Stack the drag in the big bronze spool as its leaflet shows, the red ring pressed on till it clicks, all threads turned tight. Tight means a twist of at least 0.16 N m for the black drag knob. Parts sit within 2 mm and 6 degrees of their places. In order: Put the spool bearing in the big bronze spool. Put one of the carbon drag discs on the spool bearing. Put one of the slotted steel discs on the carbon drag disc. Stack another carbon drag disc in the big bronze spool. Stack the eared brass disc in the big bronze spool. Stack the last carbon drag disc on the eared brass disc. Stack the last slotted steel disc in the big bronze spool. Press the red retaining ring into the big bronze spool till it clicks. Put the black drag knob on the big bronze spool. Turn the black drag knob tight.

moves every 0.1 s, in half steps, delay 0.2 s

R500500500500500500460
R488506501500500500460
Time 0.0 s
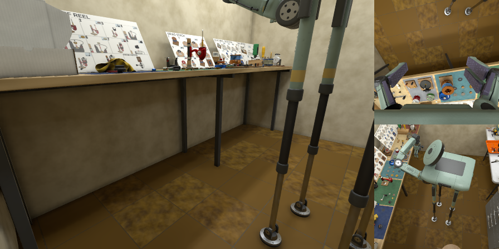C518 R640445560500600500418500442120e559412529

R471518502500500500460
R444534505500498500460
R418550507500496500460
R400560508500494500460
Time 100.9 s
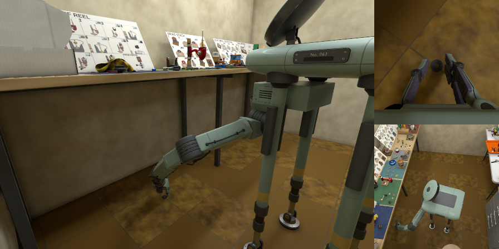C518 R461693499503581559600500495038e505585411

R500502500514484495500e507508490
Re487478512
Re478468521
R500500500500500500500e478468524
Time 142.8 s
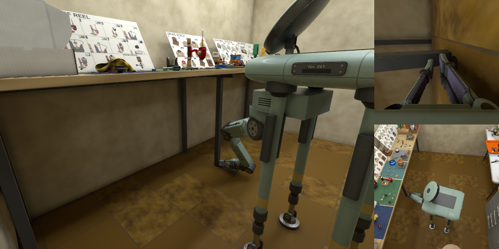C518 R567692589429519568514598487012e566604529

R500498503501500502500
hold
hold
hold
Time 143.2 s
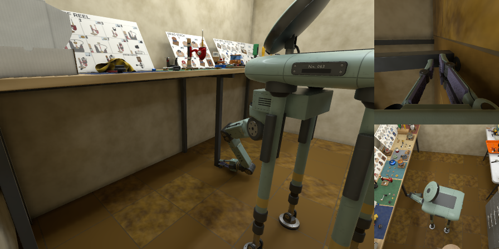C518 R567692589429516568512599488012e567605529

R505506494495500494500
R512510489489500488500
R516512485485500484500
R518514484485500484500
R515516484488500487500
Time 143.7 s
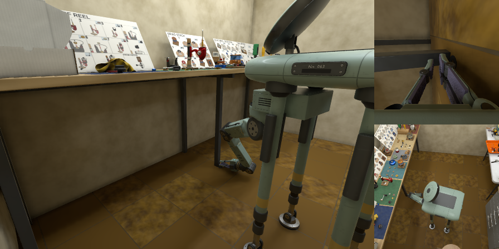C518 R569694587431527567520596481012e564603529

R513518488491500492500
R508518494
R503518498
R498514501
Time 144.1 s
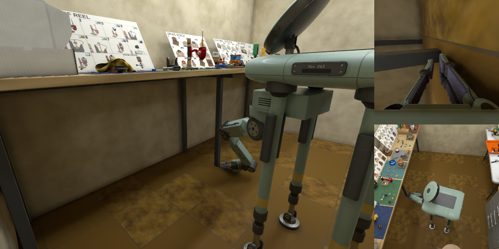C518 R571698585432534565525594476012e563602529

R497506502
R495502504
R494502505
R492502506
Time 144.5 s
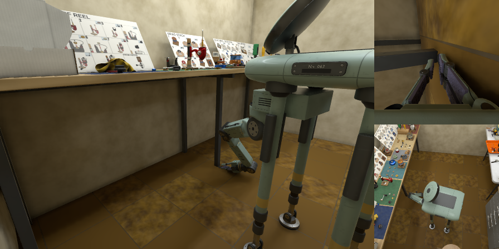C518 R571699585432534565525594476011e563603529

R490502507
R492502506
R494502505
hold
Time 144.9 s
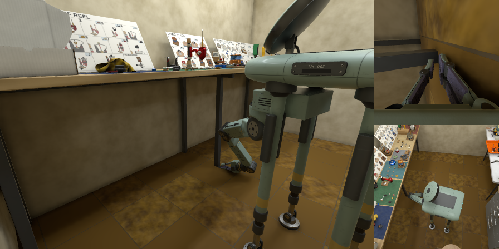C518 R570699586432534565525594476011e563603529

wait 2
R495500504
R495498504
R497498502
R497496502
R495494504
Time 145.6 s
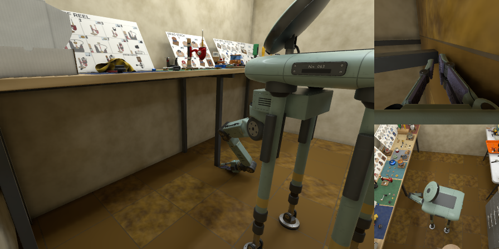C518 R570699586433535565525594476012e563603529

R495492504
R495490504
R494488505
R492486506
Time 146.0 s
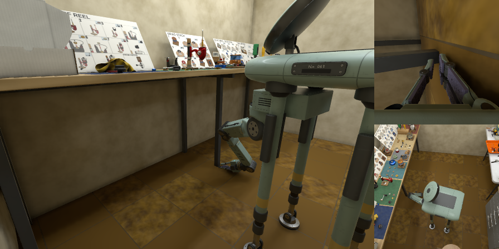C518 R570698586433535565525594476012e562602529

R490486507
R490488507
R490490507
R492494506
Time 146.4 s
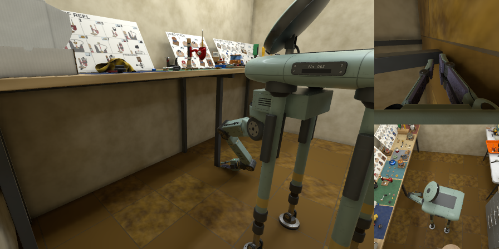C518 R569695587433535565525594476012e561600529

hold
R495500504
hold
hold
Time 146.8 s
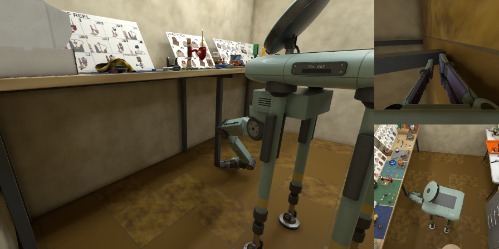C518 R569694587433535565525594476012e561599530

hold
R495498504501500502500
R495496504502500503500
R494496505505500504500
R494498505505500504500
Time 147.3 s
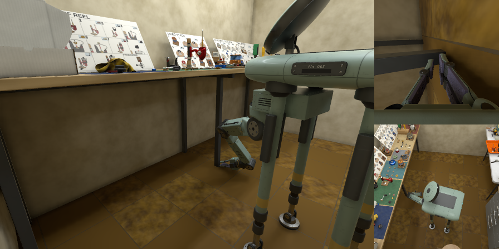C518 R568694587432534565524594476012e561599530

R494498505504500505500
R494498505504500505500
R494498505505500504500
hold
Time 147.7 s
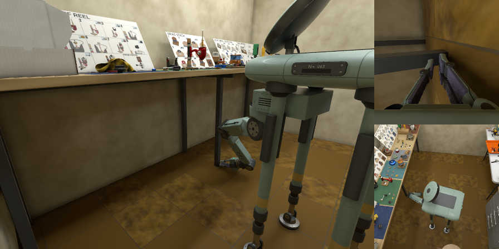C518 R568693588431531566522595479011e562600530

hold
hold
hold
hold
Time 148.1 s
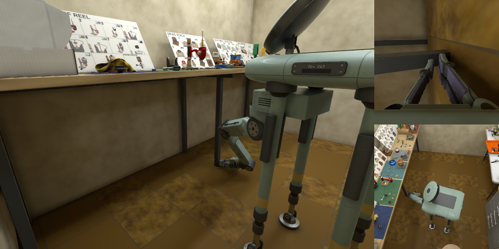C518 R567693588431529567521596480012e562600530

hold
hold
R505506494497500500500
R512510489495500496500
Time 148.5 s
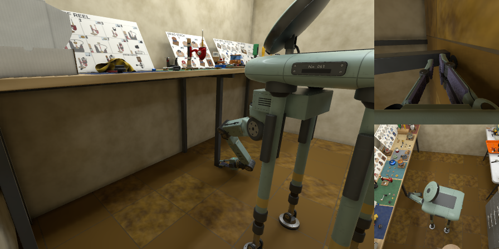C518 R567693588431528567521596481012e562600530

R516514485495500494500
R515512486495500494500
R513516488
R510518490
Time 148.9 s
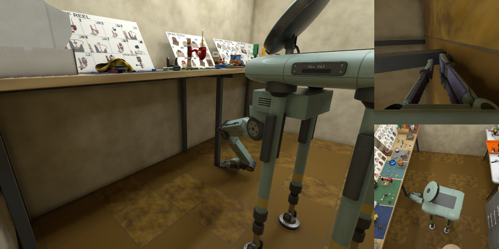C518 R570695586432533566524594477012e562601529

R506520495499500498500
R502514499
R497508502
R495504504
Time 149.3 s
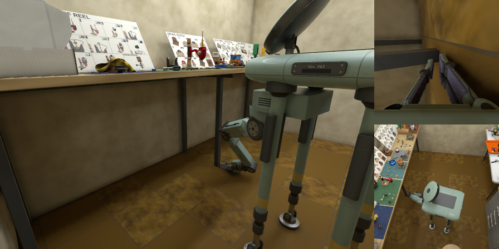C518 R571698585433534565525594476012e563603529

R494502505
R494502505
R492502506
R493502508
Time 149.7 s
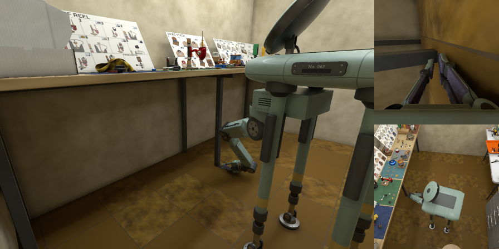C518 R571699585433534565525594476011e563603529

hold
R494502505
hold
hold
hold
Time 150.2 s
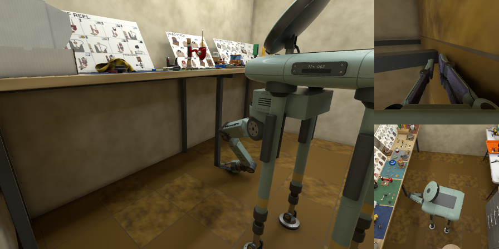C518 R570699586433535565525594476011e563603529

R495498504
R495492504
R494484505502500503500
R493478508505500506500
R490478510509500508500
R487480512511500512500
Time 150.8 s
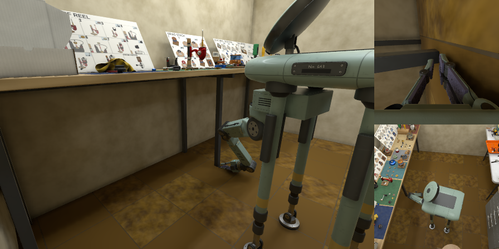C518 R570696586432533566524594477012e563602529

R484484515512500513500
R484488515512500513500
R487496512510500510500
R490500507508500507500
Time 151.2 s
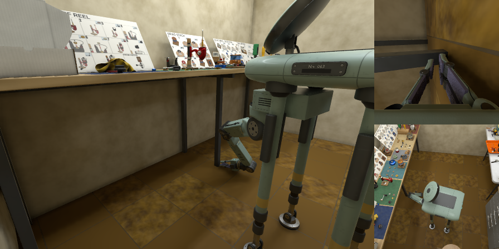C518 R568692588430522568516597484011e565603529

hold
hold
R498500501
hold
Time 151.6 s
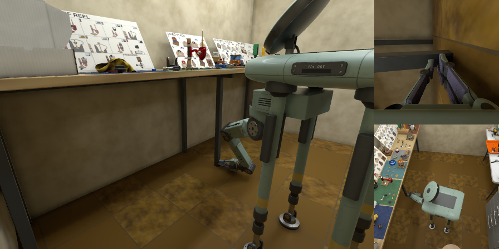C518 R566692589429518568513598487011e566604529

hold
hold
R500502500
R500506500
R500508500
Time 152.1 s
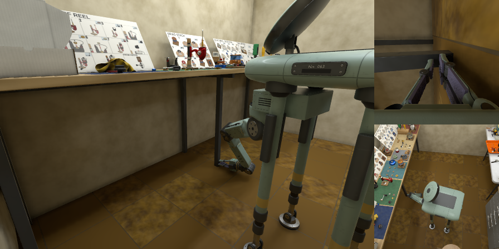C518 R566692589429518568513598487012e566604529

R502508499
R502508499
R500504500
hold
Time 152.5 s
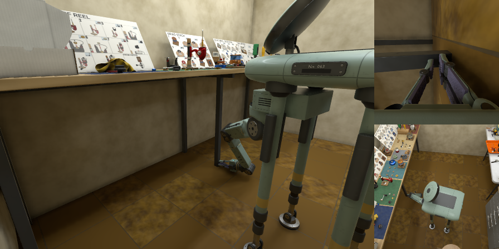C518 R566694589429518568513598488012e567606528

hold
hold
hold
hold
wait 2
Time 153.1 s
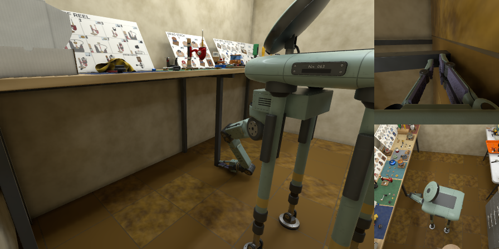C518 R566694589429518568513598487012e567606528

R499504498498500497500
R499506498496500495500
R502504499492500493500
R503504498490500490500
R503502498486500485500
R500502497484500482500
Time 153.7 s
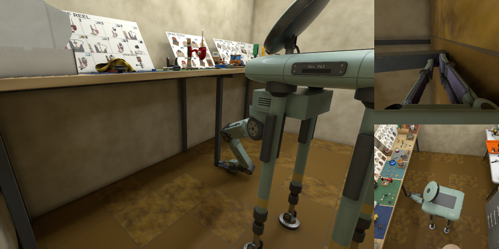C518 R567695589430523568517597484012e564604529

R502500499480500480500
R502502499479500478500
R503502498478500477500
R502504499476500475500
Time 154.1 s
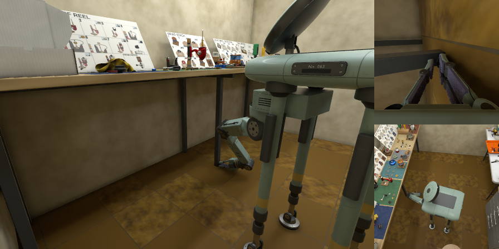C518 R567695588435543563531590470012e557597529

R500502500476500475500
R500504500478500477500
R502504499480500480500
R502504499484500485500
